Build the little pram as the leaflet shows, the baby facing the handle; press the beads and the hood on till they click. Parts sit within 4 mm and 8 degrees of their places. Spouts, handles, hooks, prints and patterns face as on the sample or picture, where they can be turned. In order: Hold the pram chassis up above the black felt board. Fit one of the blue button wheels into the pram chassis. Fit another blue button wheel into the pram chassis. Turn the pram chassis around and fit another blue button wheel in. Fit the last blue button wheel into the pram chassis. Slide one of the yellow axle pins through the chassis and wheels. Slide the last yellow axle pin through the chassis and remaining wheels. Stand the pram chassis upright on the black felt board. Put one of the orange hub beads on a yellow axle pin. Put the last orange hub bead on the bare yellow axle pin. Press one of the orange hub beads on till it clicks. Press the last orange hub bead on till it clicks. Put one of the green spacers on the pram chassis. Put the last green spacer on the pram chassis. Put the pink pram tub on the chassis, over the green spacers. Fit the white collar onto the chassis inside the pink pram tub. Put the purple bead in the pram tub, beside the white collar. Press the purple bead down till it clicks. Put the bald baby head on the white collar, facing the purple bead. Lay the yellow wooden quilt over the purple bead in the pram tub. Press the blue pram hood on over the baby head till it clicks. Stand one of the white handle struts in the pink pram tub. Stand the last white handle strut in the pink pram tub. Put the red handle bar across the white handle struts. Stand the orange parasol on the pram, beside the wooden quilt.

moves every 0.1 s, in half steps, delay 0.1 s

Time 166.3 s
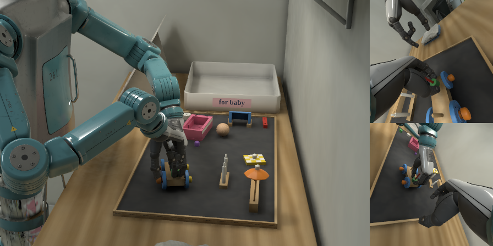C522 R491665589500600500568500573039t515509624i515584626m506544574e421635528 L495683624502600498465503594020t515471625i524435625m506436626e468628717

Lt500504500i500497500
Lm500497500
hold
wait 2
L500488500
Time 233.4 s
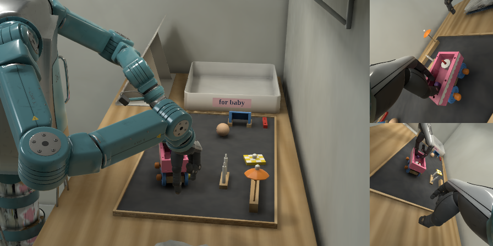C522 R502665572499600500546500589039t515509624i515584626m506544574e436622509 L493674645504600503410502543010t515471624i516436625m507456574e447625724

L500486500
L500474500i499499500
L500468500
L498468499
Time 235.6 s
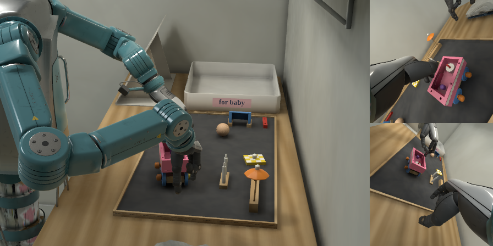C522 R502665572499600500546500589039t515509624i515584626m506544574e436622509 L493666645504600503410502543000t537437587i517442627m506454588e448622725

Lt487517494i500505499
Lt495505497i500502500m500501494
Lt496503498i500506498m500500495
L502506501499500502500m500500496
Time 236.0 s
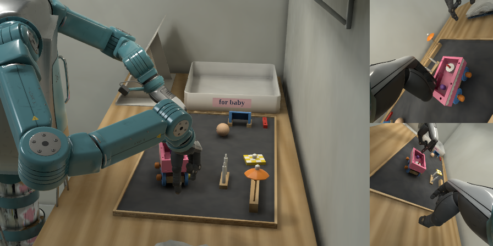C522 R502665572499600500546500589039t515509624i515584626m506544574e436622509 L493666645504600503410502543000t523454581i517449626m506456576e448622725

L502516504495500504500
L502526504494500506500i500501500
L502530504
L501528503498500503500e495504502
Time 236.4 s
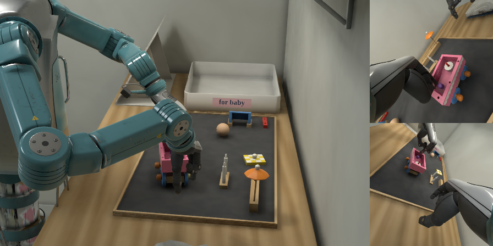C522 R502665572499600500546500589039t515509624i515584626m506544574e436622509 L494670645501600500410501543000t521456581i517452625m506456575e447623725

L501524503e496502502
L502518501
L498516499
L497518501
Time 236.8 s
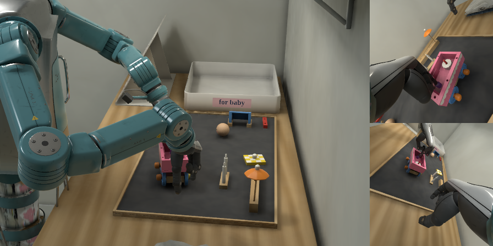C522 R502665572499600500546500589039t515509624i515584626m506544574e436622509 L494674645501600499410501543000t521456581i517452625m506456575e446624725

L496518502
hold
hold
R500500500 L495506504
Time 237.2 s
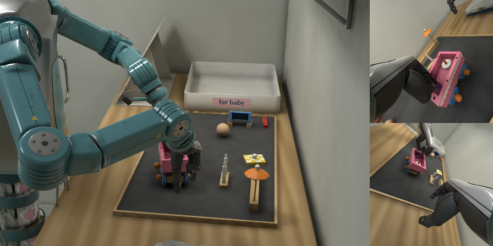C522 R502665572499600500546500589039t515509624i515584626m506544574e436622509 L494675645501600499410501543000t521456581i517452625m506456575e446625725

L495498504
L496484502
L497472501
L500470500
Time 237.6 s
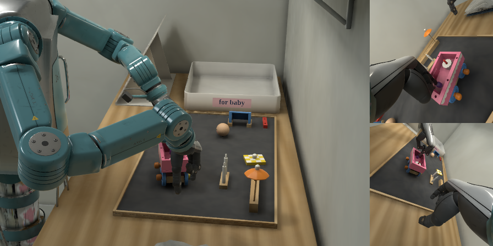C522 R502665572499600500546500589039t515509624i515584626m506544574e435622509 L494671646500600500410500543000t521456581i517452625m506456575e447623726

L500478500
L500488500
hold
hold
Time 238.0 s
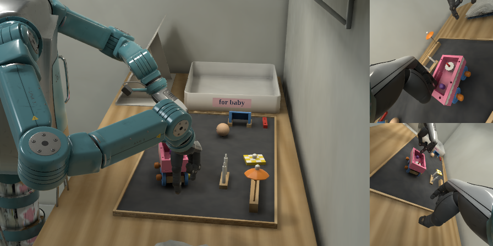C522 R502665572499600500546500589039t515509624i515584626m506544574e435621509 L494668646500600500410500543000t521456581i517452625m506456575e447622726

hold
L500486500
L500472500
L500478500
hold
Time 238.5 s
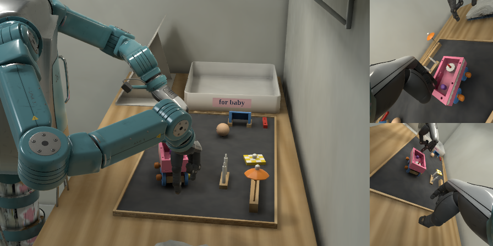C522 R502665572499600500546500589039t515509624i515584626m506544574e435621509 L494665646500600500410500543000t521456581i517452625m506456575e448621726

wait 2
Lt500500508i499492503m500500504
Lt498509529i500473505m499496522
Lt496533542i502458503m498473543
Lt495551533i504454498m499448544
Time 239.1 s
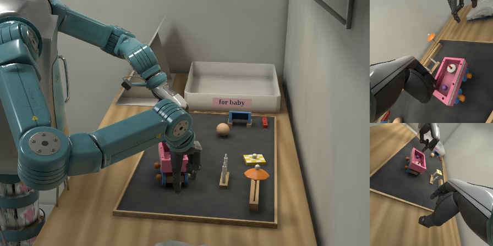C522 R502665572499600500546500589039t515509624i515584626m506544574e435621509 L494665646500600500410500543000t520459600i516435628m506456589e448621726

Lt497545514i506467495m501445526
Lt498528500i505483496
Lm502483500
hold
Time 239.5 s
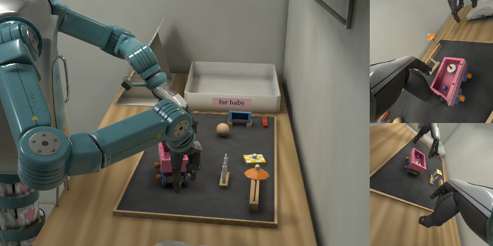C522 R502665572499600500546500589039t515509624i515584626m506544574e435621509 L494665646500600500410500543094t516507624i522397625m506400626e448621726

Li501499500
L502500501t500494501i501503501m500503500
L510502515t500488501i500509501m500509500
L521504532t500485501i500512501m500511500
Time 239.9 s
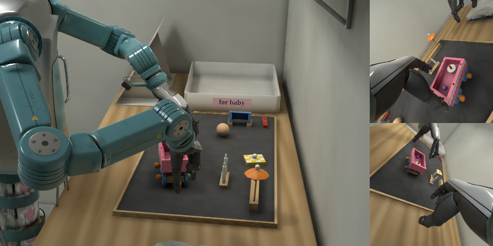C522 R502665572499600500546500589039t515509624i515584626m506544574e435621509 L494665647500600500410500543092t515505624i524399626m507398626e448620727

L532506557500498500500t500488500i500510500m500511500
L543508577t500489500i500509499m500511500e479476545
L552508587t500494500i500509500m500512500
L554508591500498500500t500493500i500510500m500511500
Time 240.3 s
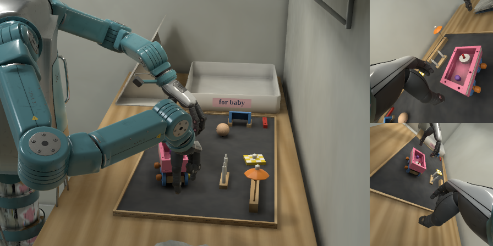C522 R502665572499600500546500589039t515509624i515584626m506544574e435621509 L503666662500600500409500542063t515491624i524413625m507413626e444616735

L553508590t500495500i500505500m500505500
L553508590i500504500m500504500
L553508590501498498500i500501500
L553510590t500494500i500503500m500505499
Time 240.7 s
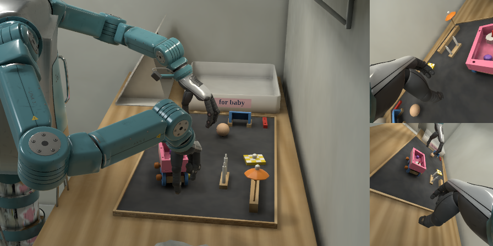C522 R502665572499600500546500589039t515509624i515584626m506544574e435621509 L513668679500600500409500541053t515487624i524419626m507419626e441613740

L553510590500498500500t500499500i500501500m500501500
L553508590t500501500m500499500
L553508590501498498500
L549510588501498498500e513492493
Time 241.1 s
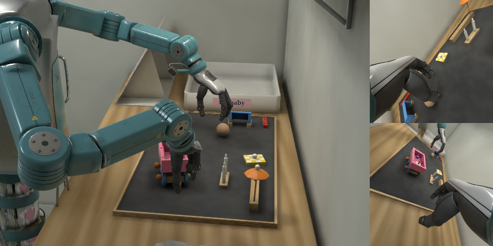C522 R502665572499600500546500589039t515509624i515584626m506544574e435621509 L525670698500600500408500540050t515485624i524420626m507421625e440611742

L543522575e515498486
L533534555500498500500
L517534530
L506526510
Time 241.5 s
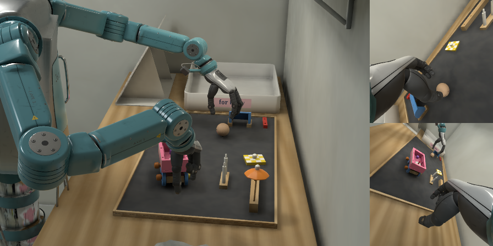C522 R502665572499600500546500589039t515509624i515584626m506544574e435621509 L533675713500600499408500539051t515486624i524420626m507420625e443611739

L502514501
hold
hold
hold
hold
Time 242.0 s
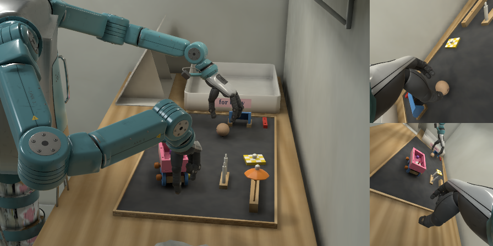C522 R502665572499600500546500589039t515509624i515584626m506544574e435621509 L533678713500600500408500539051t515486624i524420626m507420625e443613738

L499512502
L499524502
L500534500501500498500
L500538500
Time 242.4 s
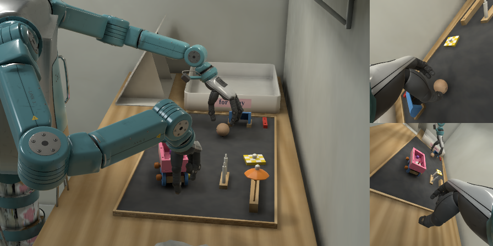C522 R502665572499600500546500589039t515509624i515584626m506544574e435621509 L533682714500600500408500539051t515486624i524420626m507420625e444615736

L500532500
L500524500
hold
hold
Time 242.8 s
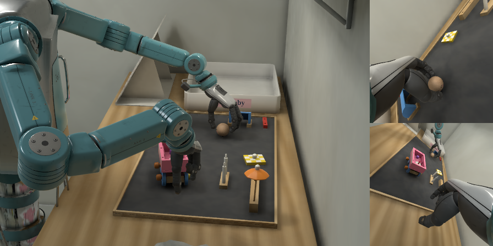C522 R502665572499600500546500589039t515509624i515584626m506544574e435621509 L533687714501600500408501539051t515486624i524420626m507420625e444617734

hold
Lt500495500i500505500m500505500
hold
Lt500495500i500506500m500505500
Lt500496500i500506500m500505500
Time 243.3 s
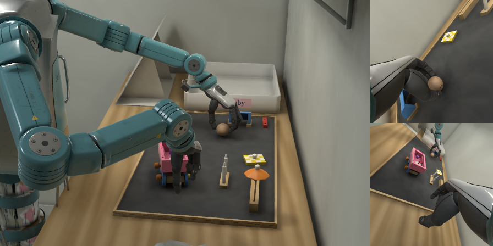C522 R502665572499600500546500589039t515509624i515584626m506544574e435621509 L533687714501600500408501539042t515482625i524425626m507425625e444618734

Lt500496500i500506500m500505500
Lt500496500i500506500m500505500
Lt500498499i500502499m500501499
Lt500493499i500503499m500502499
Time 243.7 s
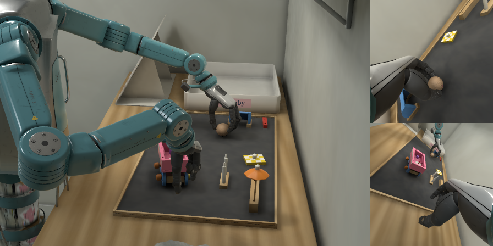C522 R502665572499600500546500589039t515509624i515584626m506544574e435621509 L533687713501600500408501539037t515481625i524430626m507429626e444618734

Lt501489498i499504499m500503499
Lt501488498i499505499m500504499
Li499506499m500505499
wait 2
L500490500
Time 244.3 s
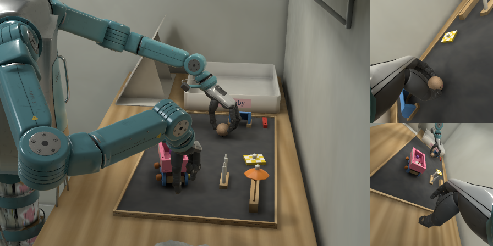C522 R502665572499600500546500589039t515509624i515584626m506544574e435621509 L533687714501600500408501539036t515479624i524429626m507429625e444618734

L500474500
L497452494500504500500
L493438484500508500500
L482444462500518500500
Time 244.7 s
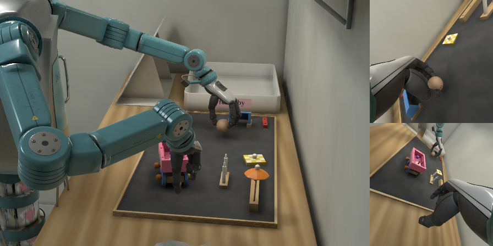C522 R502665572499600500546500589039t515509624i515584626m506544574e435621509 L533680713501600500409501540036t515479624i524429626m507429625e443614738

L471458438500528500500e498480515
L464472422499534502500
L463480419499536502500
L462484417500538500500
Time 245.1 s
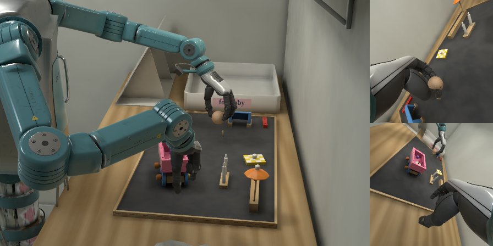C522 R502665572499600500546500589039t515509624i515584626m506544574e435621509 L527672701501600500417501556036t515479624i524429626m507429625e442611740

L462484417500538500500
L463484419499536502500
L463484419499536502500
L464482418500538500500
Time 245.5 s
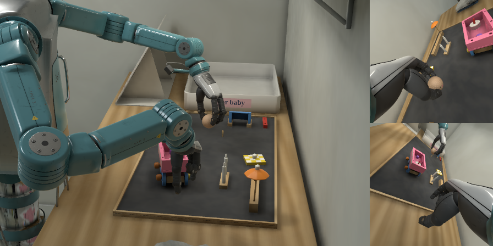C522 R502665572499600500546500589039t515509624i515584626m506544574e435621509 L518668681501600500438500579036t515479624i524429626m507429625e444612737

L464482418500538500500e523494476
L463484419500536500500e526494474
L463484419500536500500e527498469
L461484418499536502500
